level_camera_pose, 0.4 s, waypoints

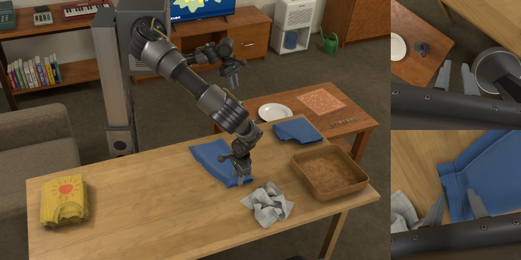R 183 1228 1151, -3 100 8, -36 -8 93, 44. L 196 1074 1642, 24 97 -9, -74 13 -65, 20. Base. Camera 2037, 0 64 77, 100 0 0
R546807538497600508464492593044 L549769660524597491426513435020 B500500500

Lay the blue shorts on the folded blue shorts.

R546808537496599510465489593047 L549769661
